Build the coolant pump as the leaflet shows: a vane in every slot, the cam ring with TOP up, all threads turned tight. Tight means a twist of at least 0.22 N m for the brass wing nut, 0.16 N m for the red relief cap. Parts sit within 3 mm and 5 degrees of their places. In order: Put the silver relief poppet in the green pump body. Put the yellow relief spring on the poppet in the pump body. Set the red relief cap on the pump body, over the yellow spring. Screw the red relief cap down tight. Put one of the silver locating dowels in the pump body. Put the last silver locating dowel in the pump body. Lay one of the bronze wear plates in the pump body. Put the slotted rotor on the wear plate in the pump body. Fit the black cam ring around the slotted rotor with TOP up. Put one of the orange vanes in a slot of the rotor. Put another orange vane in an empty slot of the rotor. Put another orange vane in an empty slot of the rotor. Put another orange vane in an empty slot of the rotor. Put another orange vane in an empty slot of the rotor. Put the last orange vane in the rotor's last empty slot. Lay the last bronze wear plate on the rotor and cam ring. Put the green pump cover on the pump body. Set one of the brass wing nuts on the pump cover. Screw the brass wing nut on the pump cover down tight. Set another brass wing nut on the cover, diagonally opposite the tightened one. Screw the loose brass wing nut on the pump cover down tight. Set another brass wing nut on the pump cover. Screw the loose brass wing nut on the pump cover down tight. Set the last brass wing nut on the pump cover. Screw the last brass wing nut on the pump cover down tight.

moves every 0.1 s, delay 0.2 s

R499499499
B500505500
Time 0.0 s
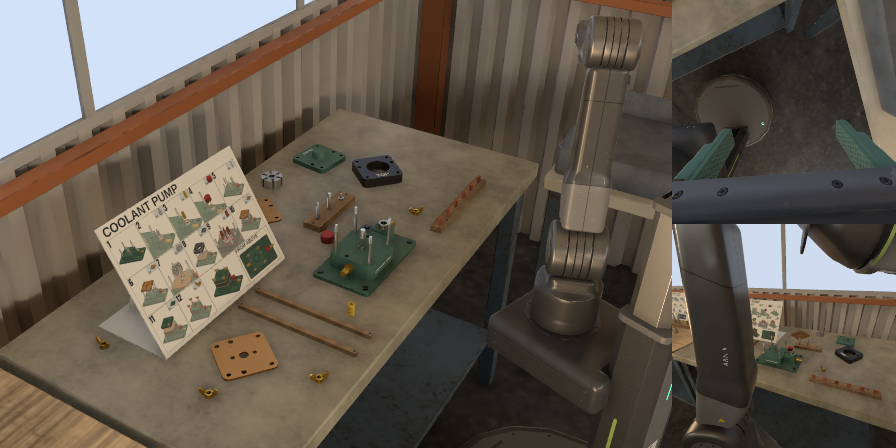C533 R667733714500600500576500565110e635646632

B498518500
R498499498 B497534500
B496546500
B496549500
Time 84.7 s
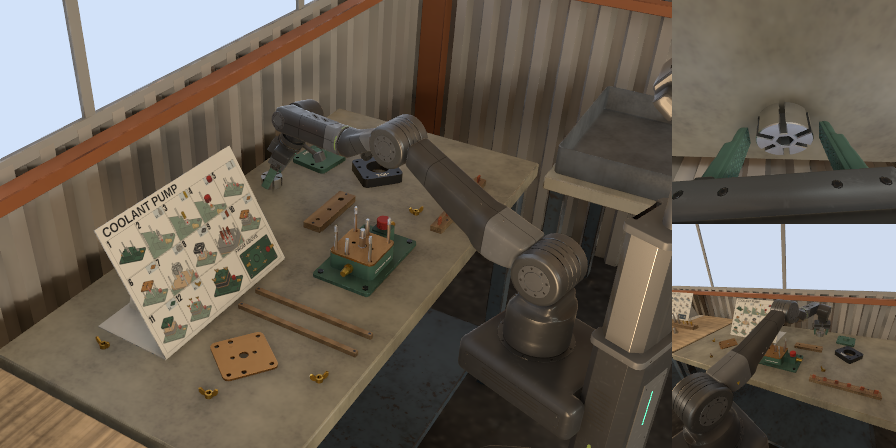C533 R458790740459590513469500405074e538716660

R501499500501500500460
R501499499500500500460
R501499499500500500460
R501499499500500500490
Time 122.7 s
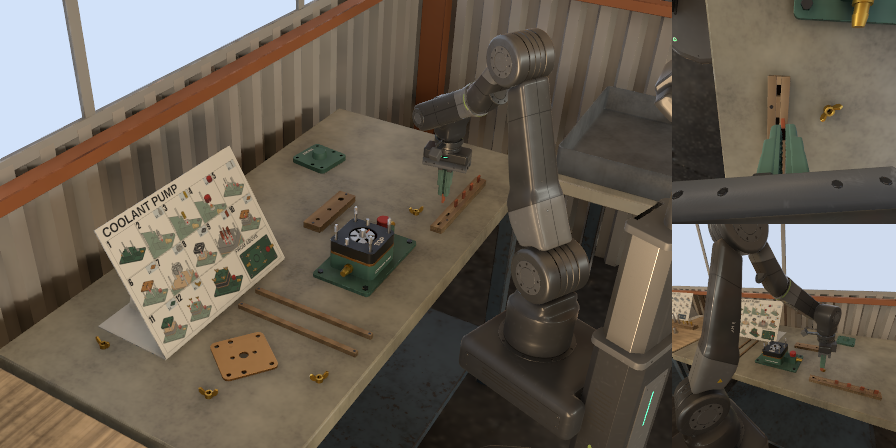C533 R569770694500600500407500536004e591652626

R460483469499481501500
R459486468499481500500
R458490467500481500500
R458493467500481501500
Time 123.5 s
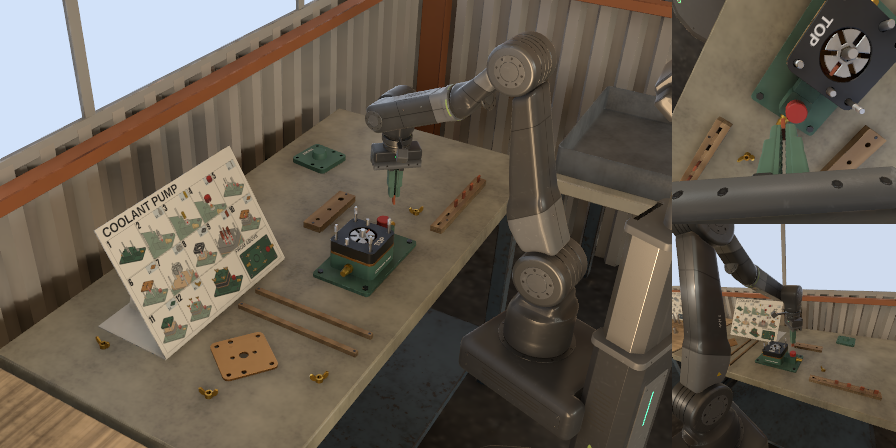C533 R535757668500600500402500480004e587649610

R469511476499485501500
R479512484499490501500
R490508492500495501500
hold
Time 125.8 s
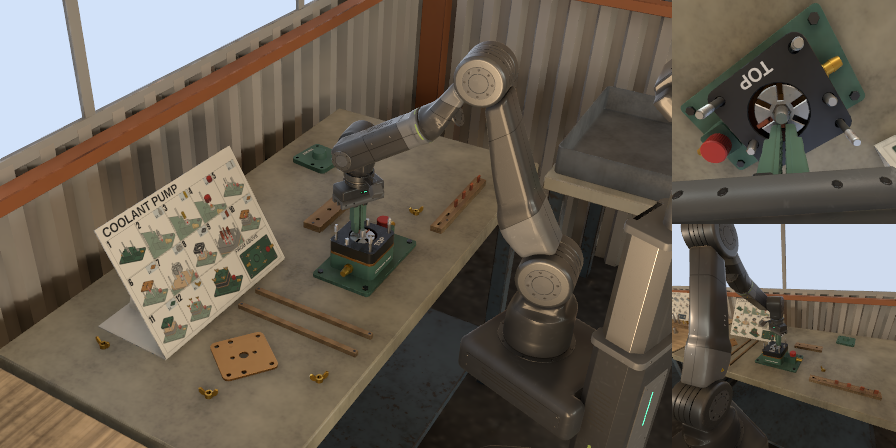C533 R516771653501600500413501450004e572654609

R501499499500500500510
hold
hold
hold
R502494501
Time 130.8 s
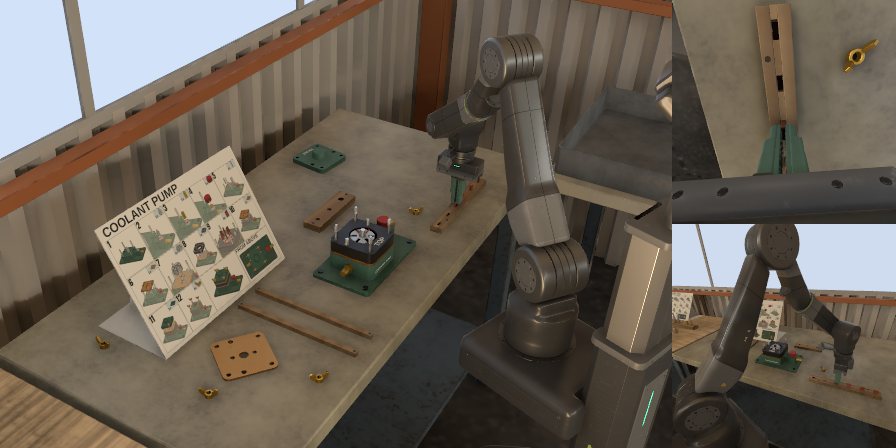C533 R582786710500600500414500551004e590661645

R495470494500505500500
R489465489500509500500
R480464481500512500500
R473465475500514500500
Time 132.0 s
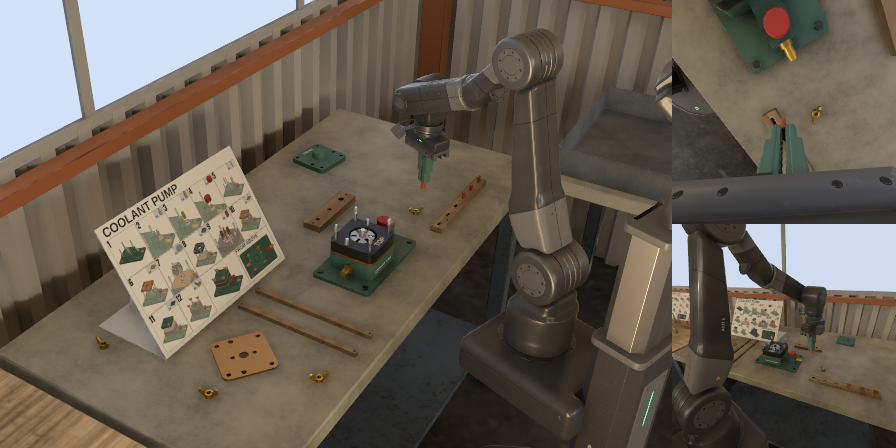C533 R554756685500600501446500584004e592649616

R461496465500516501500
R461499464500516501500
R461502465499515501500
R461505466499515500500
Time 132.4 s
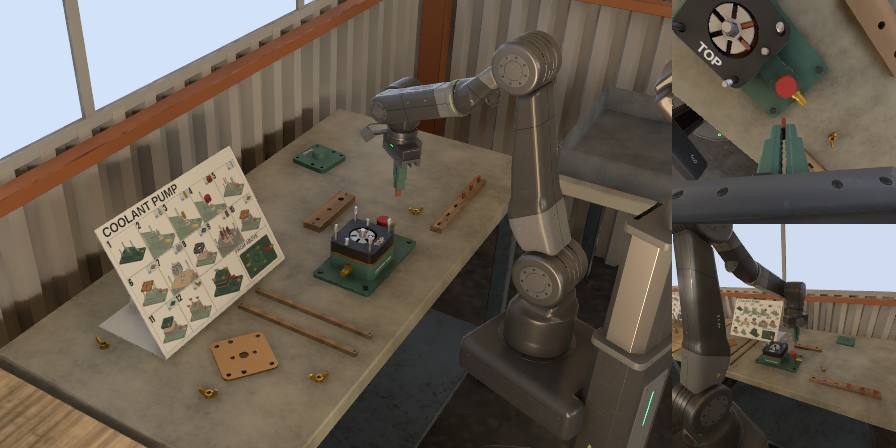C533 R538753670500600501467500594004e589648609

R462510467499515500500
R465514469500515501500
R474516476500512501500
R484515485500508501500
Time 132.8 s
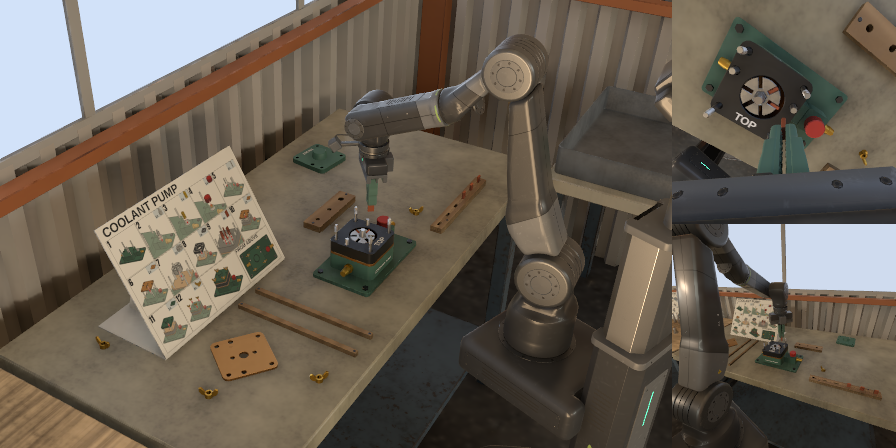C533 R521756655501600500489500599004e583649606

R493509493
R498503498
hold
hold
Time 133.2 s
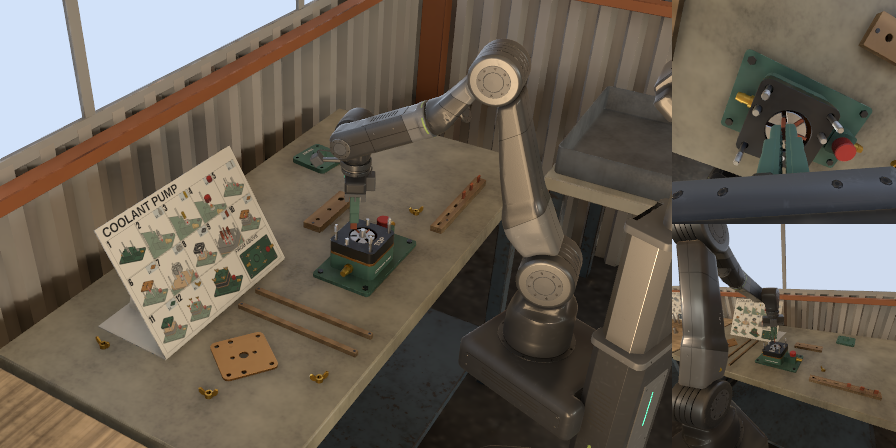C533 R513762648500600500501500600004e577651605

hold
R501499500500501500500
R501503500
R502511501499499500500
R502515501
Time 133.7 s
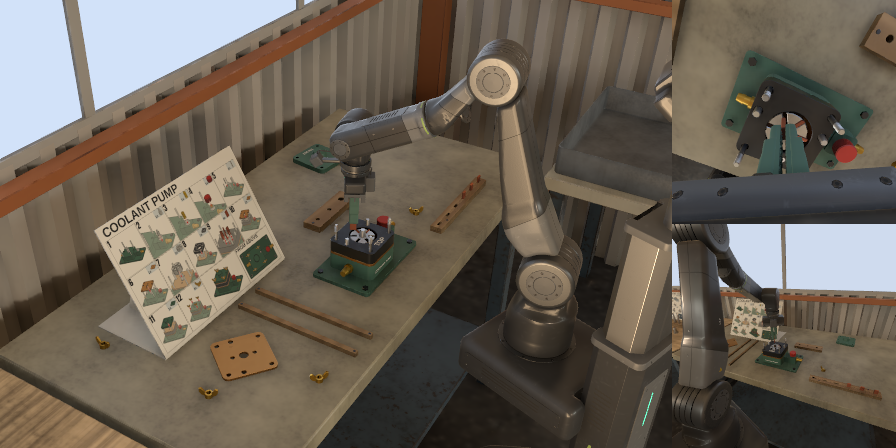C533 R513762648500600500502500600004e577651605

R501514501
R501512500
R501513499
R501511499
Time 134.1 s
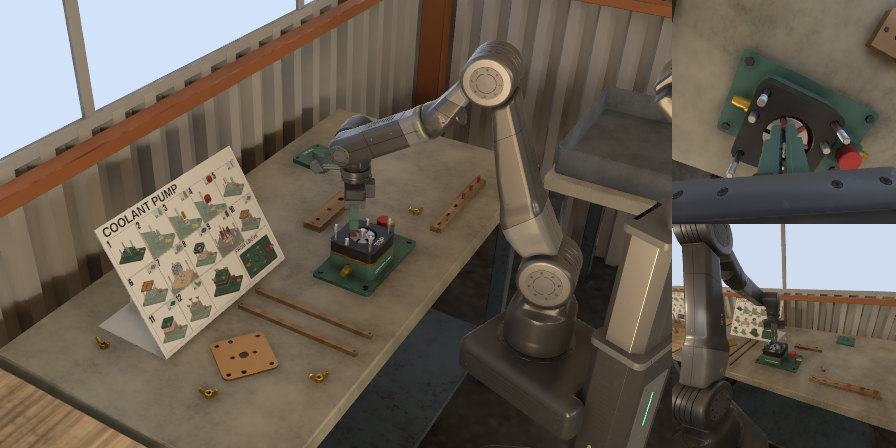C533 R513767649500600499501501600004e574652607

R501505500
hold
hold
hold
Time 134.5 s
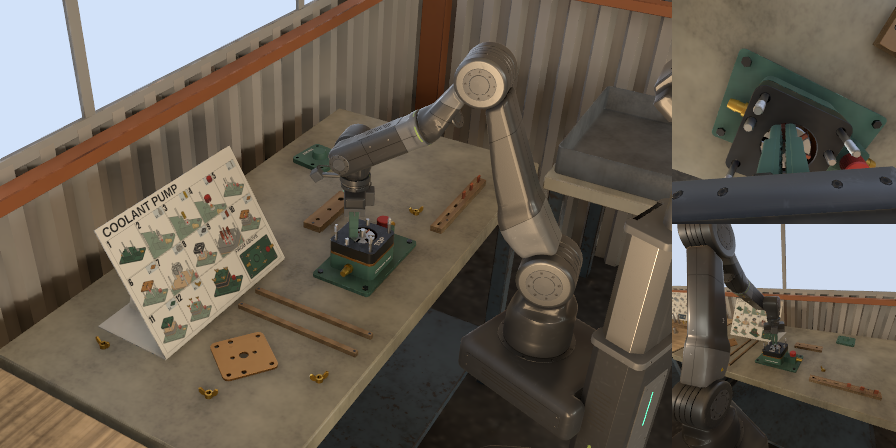C533 R513772648500600499501501600004e571653608

hold
hold
hold
R502500500
hold
hold
R501499500
R501499500500500500510
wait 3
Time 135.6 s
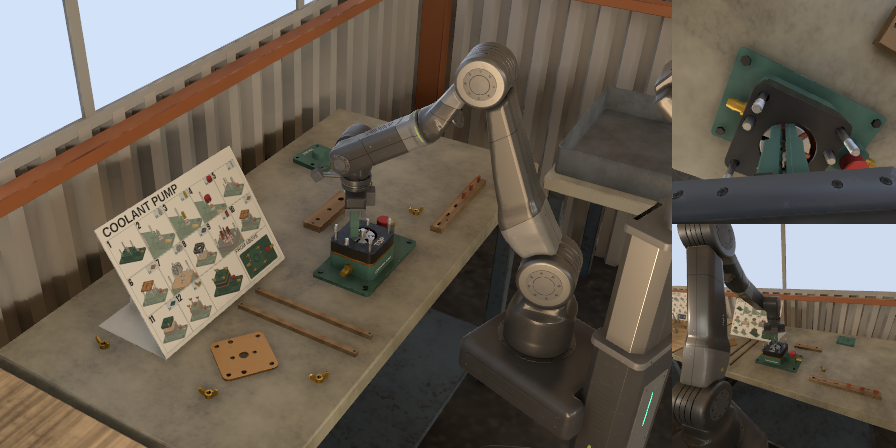C533 R514772649500600499501501600004e571653608

R501498500
R502488501
R505479504500498500505
R517477515500493500500
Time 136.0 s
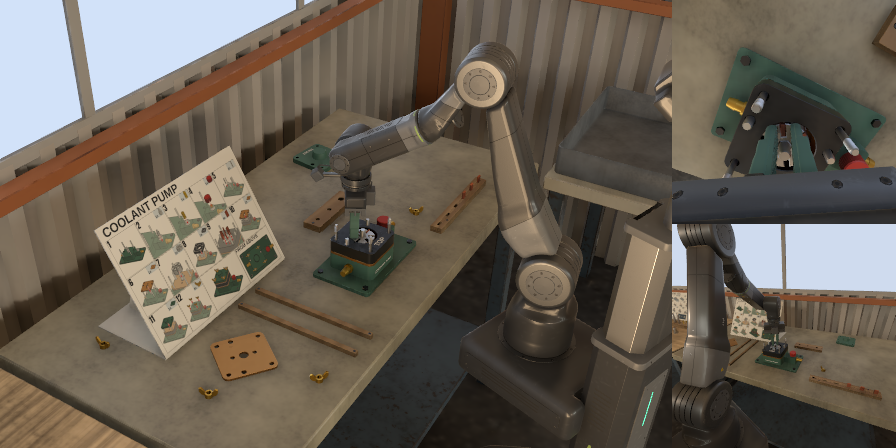C533 R514771649500600499501501600014e571653608

R529482526500489500500
R537487534500487500500
R539492536501485500500
R540495536501485500500
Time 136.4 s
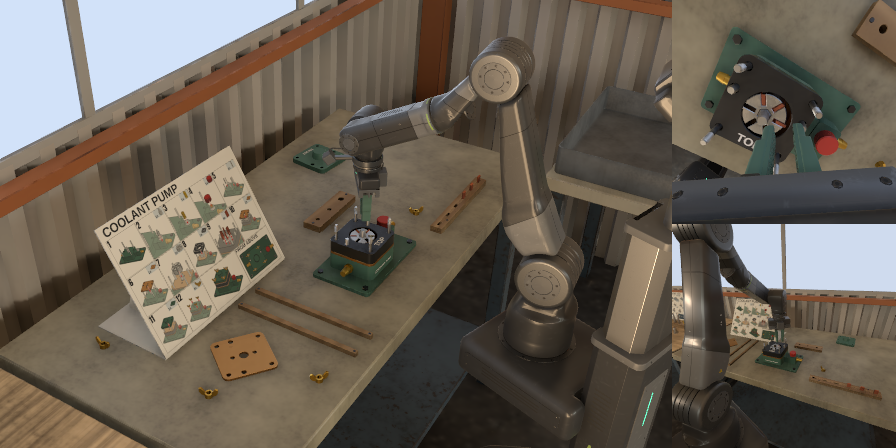C533 R522762657500600499490501599019e579651608

R540498536500485500500
R540500537500485499500
R540501537501485499500
R540502536501486500500
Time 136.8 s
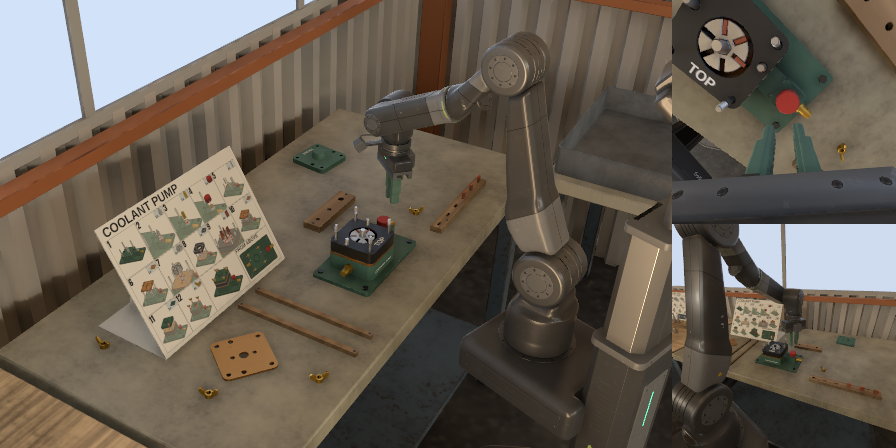C533 R538761673499600499468501595019e585650612

R540503536501486500500
R539505537501485500500
R539506536501485499500
R539508536500485499500
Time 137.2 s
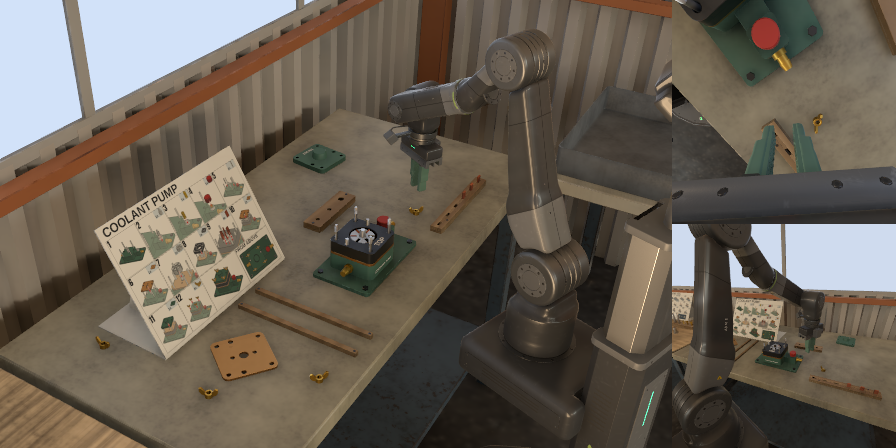C533 R555762689499600500448500585019e589650619

R539510535500485500500
R539513535501486500500
R538515534501486500500
R535519533501485500500
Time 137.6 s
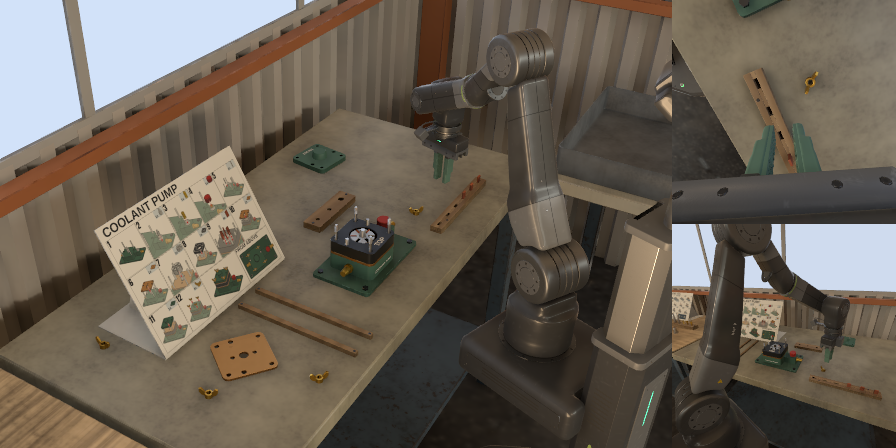C533 R572766704499600499430500572019e591653630

R532522530501486500500
R524522522501489499500
R515518513501492499500
R507510505
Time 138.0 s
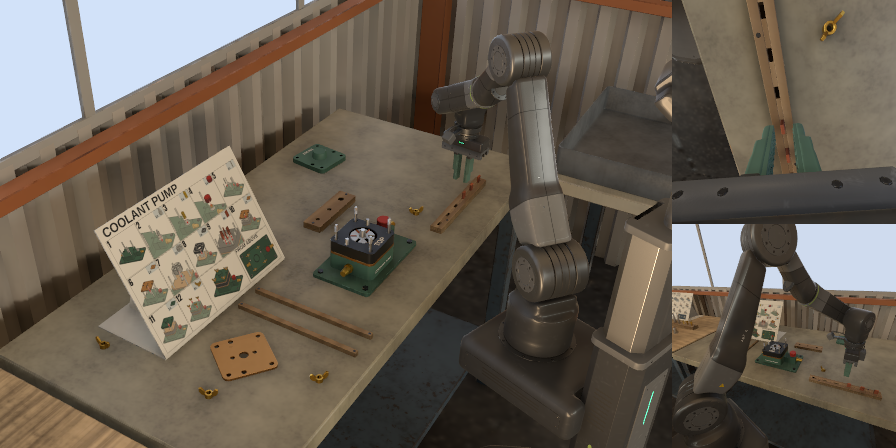C533 R586775718499600500417500556019e594659643

hold
R500500498500500500500
hold
R499499499
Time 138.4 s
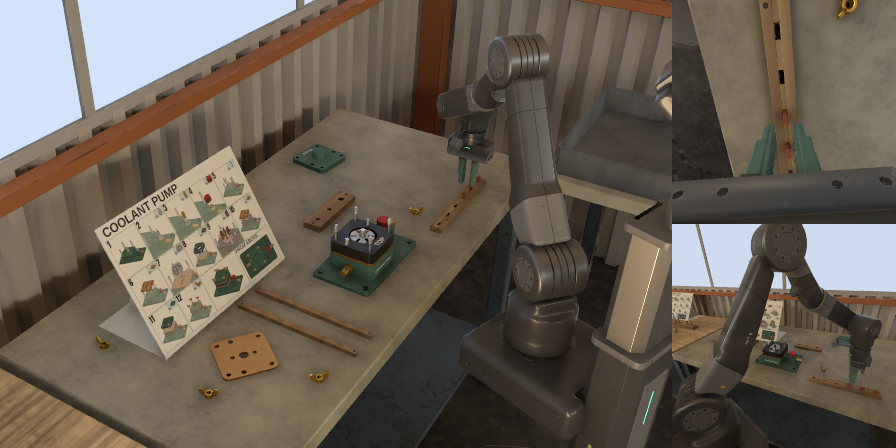C533 R589779721500600500414500552019e595662648

R499500499
R499507499
R498514498
R498516499
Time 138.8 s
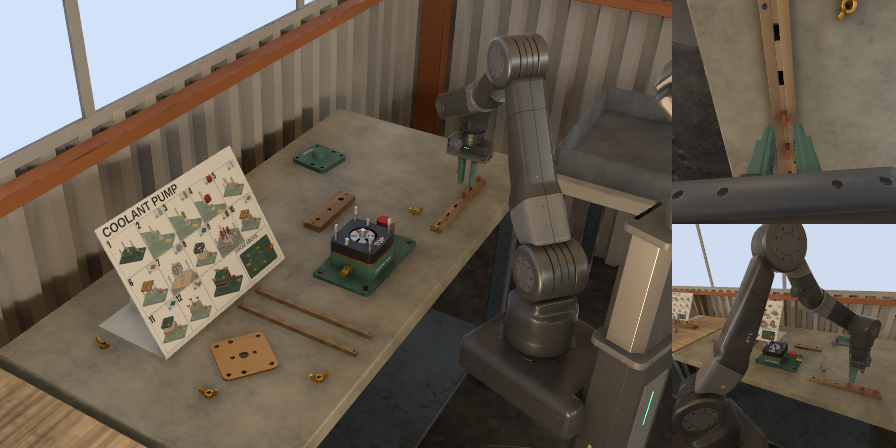C533 R589779721500600500414500552019e594662649

R499513498
R500508498
hold
hold
